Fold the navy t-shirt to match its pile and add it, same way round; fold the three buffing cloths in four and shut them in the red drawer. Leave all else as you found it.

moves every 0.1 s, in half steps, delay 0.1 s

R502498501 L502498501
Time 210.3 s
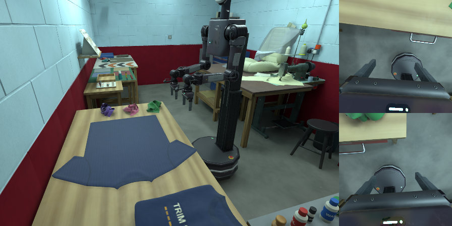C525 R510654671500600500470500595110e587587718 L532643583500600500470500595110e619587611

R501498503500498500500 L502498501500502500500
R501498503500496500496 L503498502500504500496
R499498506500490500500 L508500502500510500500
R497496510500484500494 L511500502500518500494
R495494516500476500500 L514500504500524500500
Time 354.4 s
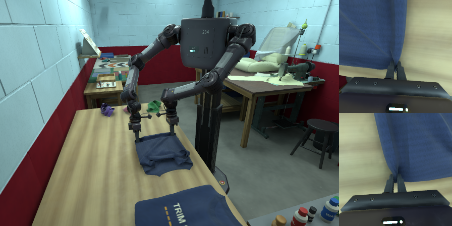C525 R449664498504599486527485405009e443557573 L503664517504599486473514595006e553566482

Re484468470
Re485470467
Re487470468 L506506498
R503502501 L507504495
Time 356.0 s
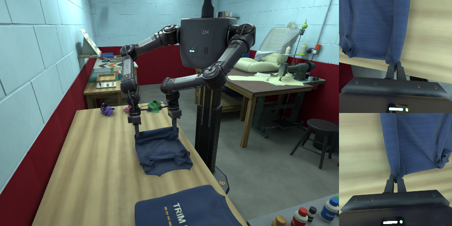C525 R452647489505598483527482405008e435541564 L507646505505598482473518594006e552554468

R509458479497500499500 L512456471495500498500e491456478
R510460477496500500500 L510458472495502498500e487450479
R510460477494502500500 L512460470493504498500e486444480
R509458475493504498500 L511460468493504498500e488444481
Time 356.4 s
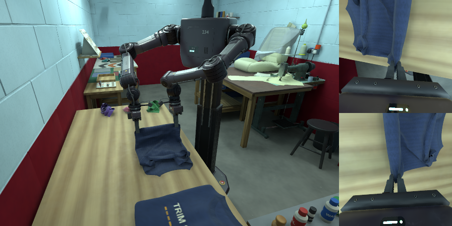C525 R453638484506598480527479406008e434538563 L509637498507598479474522594006e550544463

R509458475493504498500 L513458467492504497500e491446484
R511460474493504498500 L513458469492504497500e492446486
R510460472493506498500 L512460470493506498500e493444488
R513460473493506499500 L511460468493506499500e496444489
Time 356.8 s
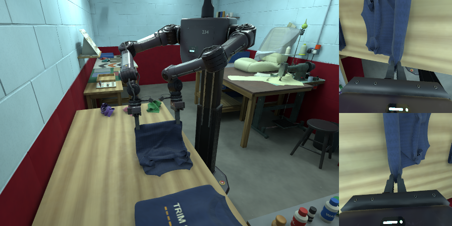C525 R455629478506597475524474406008e434535563 L511628491508596474477527594006e548532459

R512458471493504498500 L513460467493504498500e496438491
R511458474493504498500 L513460467493504498500e499440492
R510460477493504498500 L511458468492504497500e498438494
R510460477493504498500e500494494 L512458470492504497500e500438500
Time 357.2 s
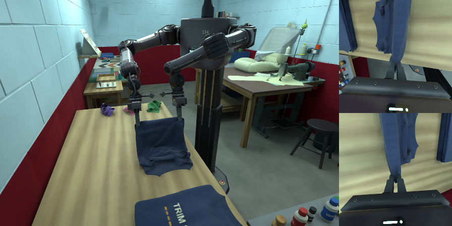C525 R457621472507595470520469407008e433533562 L513619484507595469481532593006e548518456

R510458477493504498500e500492489 L512458470493506498500e503438501
R510458481493506498500 L512460470493506498500e503440503
R508456482493506498500 L513458467491504499500e503440507
R507456486493504499500 L512458470491506499500e506438509
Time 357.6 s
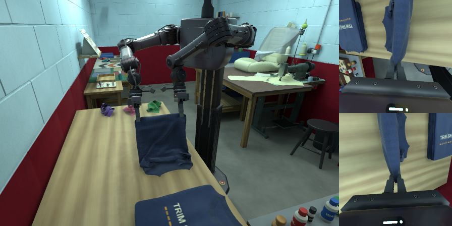C525 R458612467507593464516464408008e433531561 L515610476507593464485537592006e548504456

R506456489493504498500 L512458470491508499500e509436512
R505456491492508501500 L510456470491510499500e511436513
R506456493492512501500 L508456471491512499500e513444512
R504454494489514500500 L510456470488512498500e517458504
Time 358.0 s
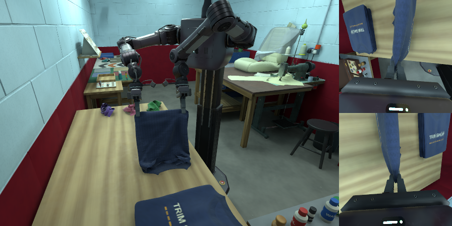C525 R459603464506591459511459410008e432529562 L517601470505590458490543590006e550490459

R505454496489514500500 L510456470489512500500e522466500
R507454497489514500500 L508456471489514500500e520458507
R509452494489514500500 L508454471487514501500e519448516
R509452496490514502500 L508454471487514501500e521452515
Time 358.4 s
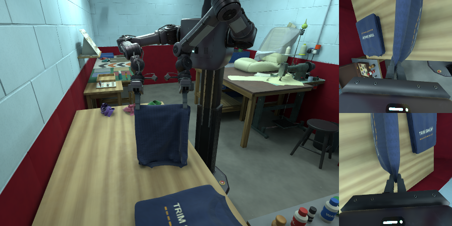C525 R460593463501588452502452412008e431527565 L518592463501587451499549587006e554481460

R510452498490514502500 L508454471489514500500e526460507
R510454498489514500500 L508456471489512500500e530468501
R512454497489514500500 L508456471489512500500e530472501
R512452497490514502500 L506454472489514500500e534472499
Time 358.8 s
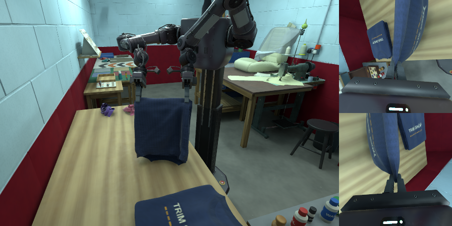C525 R461583462495583445493445417008e431524566 L519582456495583444508556582006e560471462

R511450500488514503500 L507452474489514500500e535472501
R512452502489512500500 L507454474489514500500e536474503
R512452502489512500500 L506456476487512501500e535474501
R511458500492512501500 L505462479490510502500e532480500
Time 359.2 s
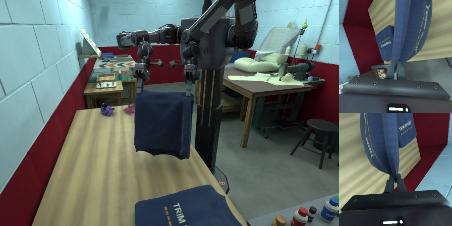C525 R463573462489579439485438423008e430522566 L520572450489578439516562577006e568465463

R509466501494510500500 L504468483492510501500e530486499
R507474502494506500500 L504478488e522490500
R505484502496504501500 L503486492496504500500e511494500
Le504498499
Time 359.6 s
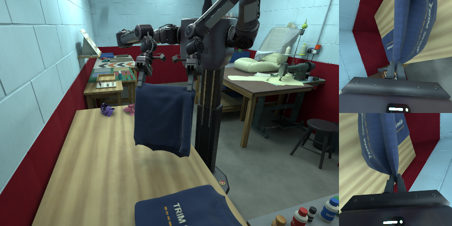C525 R465565462484575436480434428008e430520564 L520565446484575436520566572006e575461463

R503496501 L503496501
hold
hold
hold
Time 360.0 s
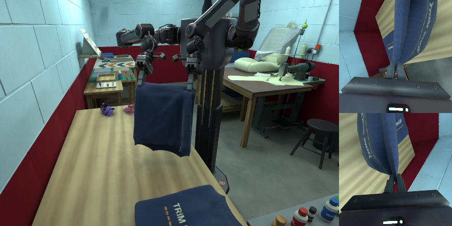C525 R465564462483575436479434428008e430519563 L520564445484574435521567571006e575461464

hold
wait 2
R503498503500502500500 L502498499500502500500
R506496504500504500500 L499498498500504500500
R509496505498508501500 L500496494498508501500
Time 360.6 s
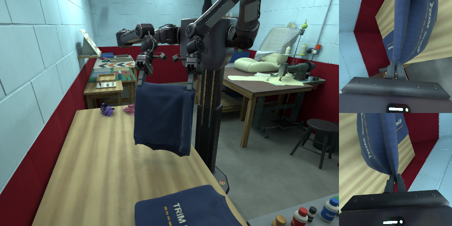C525 R465564462483575436479434428008e430519563 L520564445484574435522567571006e576461463

R511494506498512501500e505488479 L497494488496512501500
R516492507498516501500e507470469 L496492484497516503500
R516490509497518503500e507462463 L495492483499518503500
R516492509497520503500e513464458 L494492481499520503500
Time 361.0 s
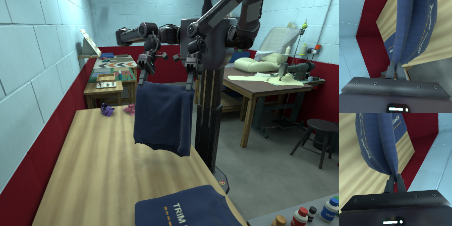C525 R466563463477574437473433431008e431516559 L518563443478573436527568568006e580461462

R517492510498520501500e515460455 L492492480496522501500e551520471
R517490510498520501500e521442455 L490490480496522501500e554530461
R517492510497520503500e527422455 L493492481497520503500e557538460
R515492511497520503500e538412455 L493492481497520503500e561546463
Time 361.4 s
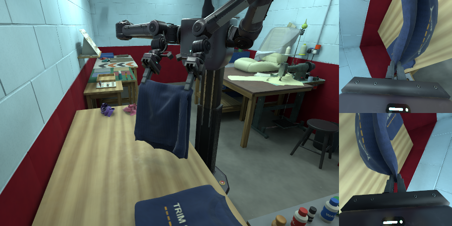C525 R469562465467572439464431437008e434505550 L516562438467572439536569563006e591464456

R516490513498522501500e545412456 L493490481496520501500e562548467
R516490513498522501500e552418458 L491492482496522501500e560548472
R514492514498520501500e557426460 L491492482497522503500e557544482
R514492514498520501500e559434466 L489490483497520503500e554542485
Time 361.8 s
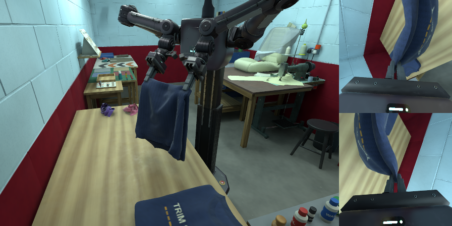C525 R472560467457571444456429445008e444486540 L514561433457571444544571555006e604474449

R514492514496520501500e562444467 L489490483496520501500e551544488
R514492514496520501500e565450470 L490492485496522501500e547538494
R514492514498522501500e564456472 L490492485496522501500e542530498
R512490515499522503500e561464476 L490490485498520501500e538534498
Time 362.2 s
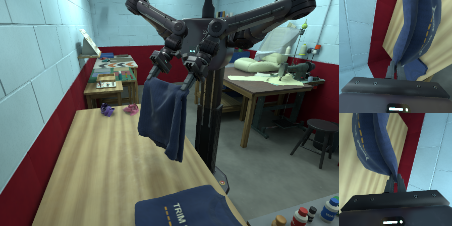C525 R475559469448569450449427454008e458472533 L512559429448569450551572547006e616482447

R512492515497520503500e556472480 L490490487499520503500e535538497
R511494513496516501500e546478486 L491492488497518503500e527528498
R509494512498512501500e535482490 L492492490496514501500e515516500
R504494509500508500500e526486496 L494494496498510501500
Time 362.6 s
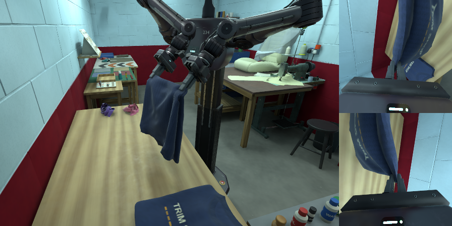C525 R478557471440567457444426463008e471465529 L510558425440567457556574538006e624489447

R501498508500506500500e521490498 L496496500
R500498506e510496498
R501498504e502500499
hold
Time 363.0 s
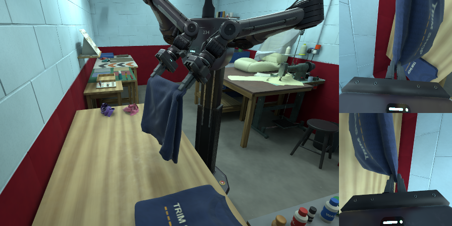C525 R479557472438567460443426465008e476463529 L509557423438567460557574535006e625490447

hold
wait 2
R498498507 L498498507
hold
hold
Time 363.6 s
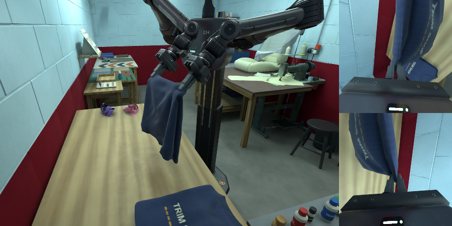C525 R479557472438567460443426465008e476463529 L509557424438567459557574535006e625490447

hold
hold
B500501500
R500500504 B500505499
B501510497
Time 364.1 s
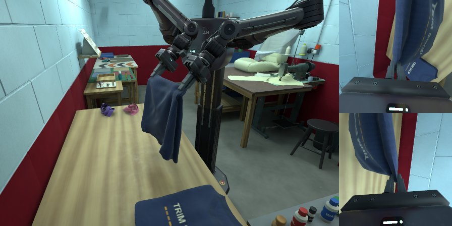C525 R479557472438567460443426465008e476463529 L509557424438567459557574535006e625490447

B501516495
L504498500500502500500 B502522494
B502527492
L504498498 B503532491
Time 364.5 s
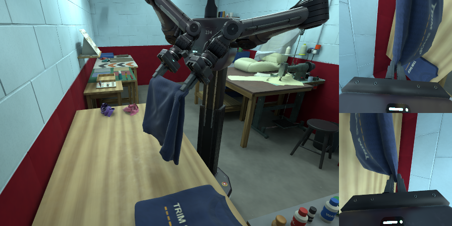C525 R482557470437567460442426466008e481463526 L512557421437567461558574534006e629490442

B503536490
B503541488
B504545487
B504548486
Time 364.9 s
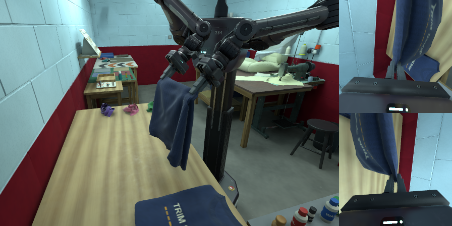C525 R492557462436567462441426468008e492463518 L520557412436567463559574533006e637490430

B505551485
B505554484
B505556484
B505557484
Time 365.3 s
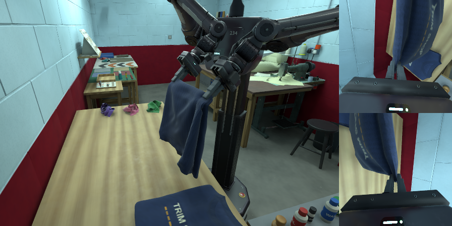C525 R505557451434567465440426471008e507463507 L531557400434567466560574530006e648490412

B505558483
B505559483
B505560483
B505559483
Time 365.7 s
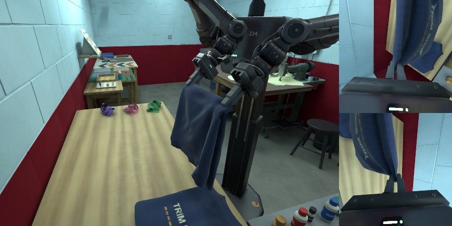C525 R519557437433567469438426474008e524463493 L542557384433567469562574527006e660490391

B505557483
B505555484
B505554484
B505551485
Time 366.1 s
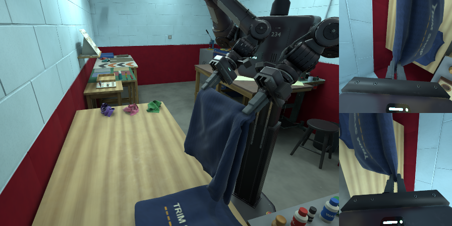C525 R533557422431567472437426477008e540463479 L553557369431567473563574524006e671490369

B504548486
B504544488
B503540488
B503535490
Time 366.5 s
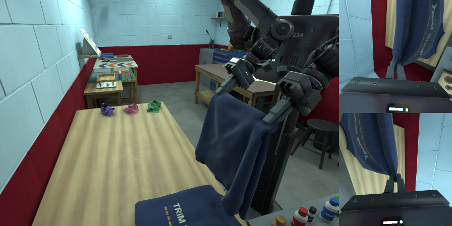C525 R543557410430567475436426480008e553463466 L561557356430567476564574521006e679490351

B502531491
B502526493
B502521494
B501515495
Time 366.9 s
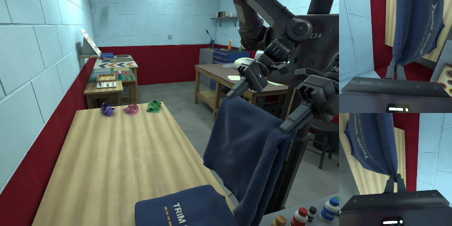C525 R550557401429567477436426482008e562463457 L566557347429567478564574519006e684490339

B501509497
hold
hold
hold
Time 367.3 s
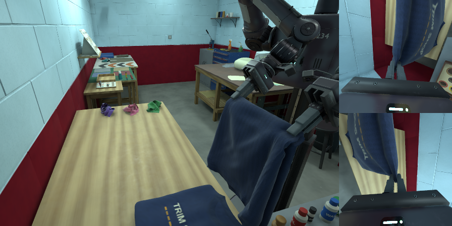C525 R552557398429567478436426482008e564463454 L568557344429567479565574518006e685490334

hold
hold
hold
hold
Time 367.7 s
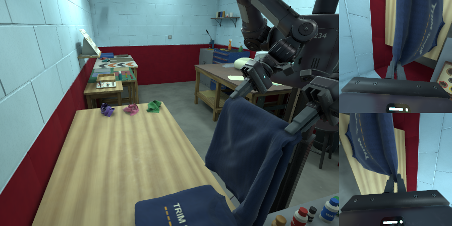C525 R552557399429567478435426482008e564463454 L567557344429567478565574518006e685490335

hold
hold
hold
hold
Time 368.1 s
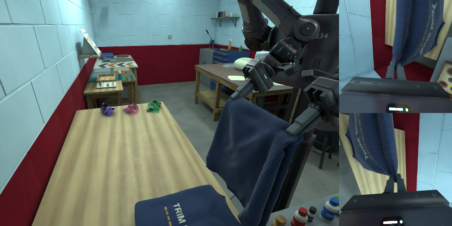C525 R552557399429567478435426482008e564463454 L568557344429567478565574518006e685490335

hold
hold
hold
hold
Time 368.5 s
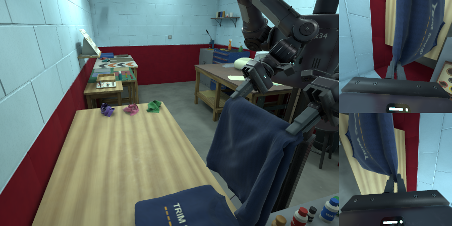C525 R552557399429567478435426482008e564463454 L568557344429567478565574518006e686490335

hold
hold
hold
hold
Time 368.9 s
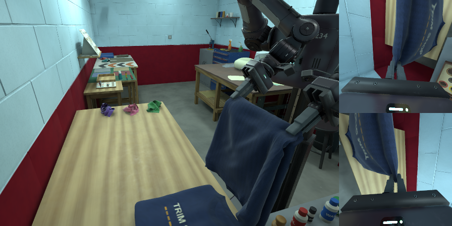C525 R552557399429567478435426482008e564463454 L568557344429567478565574518006e686490335

hold
hold
hold
hold
hold
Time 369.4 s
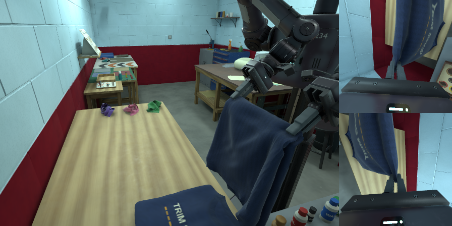C525 R552557399429567478435426482008e564463454 L568557344429567478565574518006e686490335

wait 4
R502502503e505498496 L502502503
R504506505e512494496 L504506505
R506512505500500497500e512496493 L506512505499500498500
R509520506e513498490 L508518504500500497500
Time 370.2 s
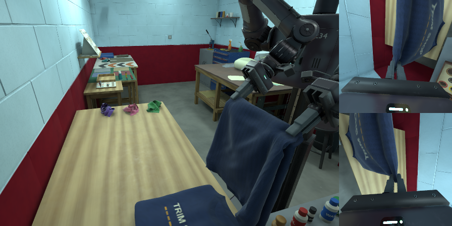C525 R552558399429567478435426482008e566462454 L568558344429567478565574518006e686491334

R509528506500500497500e519498485 L509526506499500496500
R509534506501500494500e521498484 L511532504499500496500
R506536505501500494500e509506483 L508534504501500494500
R505538506501500494500 L505536504501500494500e490518493
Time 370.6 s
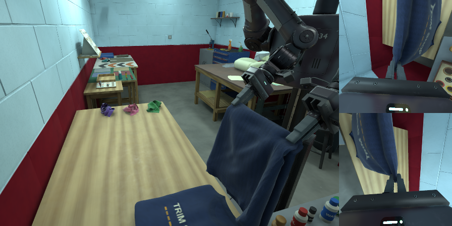C525 R554564399431569478433428482008e570461451 L570564344431569478567572519006e685492334

R501540504501500494500 L501540504501502494500e486528491
R500542503501500494500 L498544504501502494500
R500540503501500494500 L498540504501500494500
R498536504501500494500 L500534503501500494500
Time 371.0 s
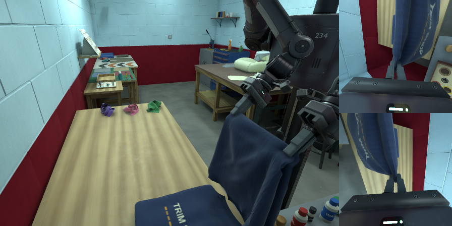C525 R554573399434572479430431481008e569465447 L570573344434572480570569519006e682497332

R494524502502500496500 L494522502
R487512500500500497500e475518504 L487512500500500497500
R478506497500500497500 L478506497
R466506496500500497500 L465504494500500497500
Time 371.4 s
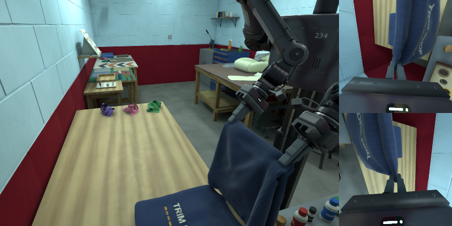C525 R553579399436574480428433480008e565469445 L569579344436575480572567520006e678498332

R458504492500500497500 L458502492500500497500
R456504491500500497500 L457504490499502496500
R458504492500500497500 L460504490
R464506492500500497500e471518517 L464504492500500497500e455498507
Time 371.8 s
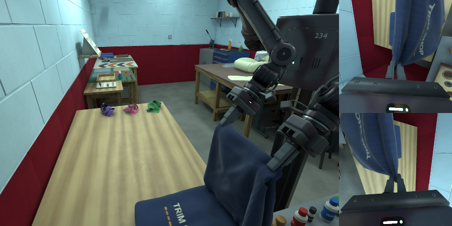C525 R544580396438576481427435480008e560471449 L560581341438576481573565520006e669498332

R468510494500500497500e461530518 L468510494502500496500e454498510
R471514495501500494500e456536518 L469514496501500494500
R471518495501500494500e458540517 L471518495
R471522495502500496500e461546515 L471520495500500497500
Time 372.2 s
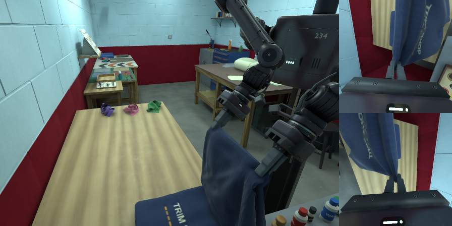C525 R536583394440578481425438479008e552476453 L552583339441578481575562521006e660498334

R471522495502500496500e464546515 L472522493501500494500
R471522495501500494500e469542516 L474520495501500494500
R474522495e477534513 L474520495501500494500
R476522495501500494500e479536511 L475522497501502494500
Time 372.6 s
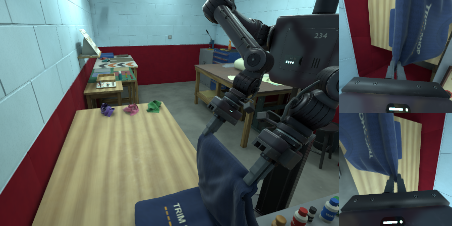C525 R529588392443581482422441478008e545485457 L545588337443580482577560522006e652500336

R475522494501500494500e479538511 L474522495501502494500
R474524495501500494500e483534508 L475524494502500493500
R475524494502500493500e490526503 L476522495502500493500
R476524495502500493500e488532504 L476524495501500494500
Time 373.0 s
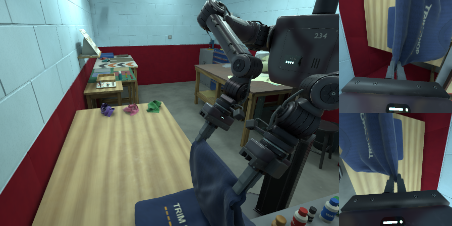C525 R523594391447583483420444478008e541492459 L539594336447583483580556522006e644503339

R476524495501500494500e486538508 L478524494501500494500
R476524495501500494500e491532504 L478524494502500493500
R478524497501500494500 L478524494502500493500
R480524497502500493500 L480524497501500494500
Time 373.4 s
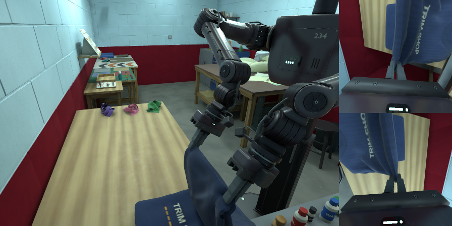C525 R518600389451586484417449477008e538499460 L533600334451586485583551523006e636507343

R484520495 L485520497501500494500
R488516497500500497500 L488516497
R493510500500500497500 L493510498500500497500
R497506502 L498504501
